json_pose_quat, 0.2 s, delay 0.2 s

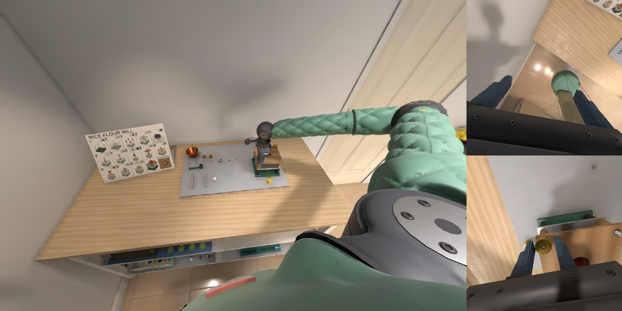R 622 -452 154, 0 0 -100, 95 -32 0, 35. L 589 556 633, 0 0 -100, 0 -100 0, 110. Base. Head -26 45. Camera 134 -36 811, 63 -31 -71, -44 -90 0
{"right": {"position": [0.622, -0.452, 0.154], "rotation": [0.001, -0.812, -0.584, 0.000], "gripper": 0.035}, "left": {"position": [0.589, 0.556, 0.633], "rotation": [0.000, 1.000, 0.000, -0.001], "gripper": 0.110}, "base": [0.000, 0.000, 0.000], "head": [-0.457, 0.779]}

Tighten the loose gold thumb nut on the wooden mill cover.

{"right": {"position": [0.621, -0.451, 0.154], "rotation": [0.001, -0.519, -0.855, 0.001]}, "left": {"rotation": [0.001, 1.000, 0.000, -0.001]}}
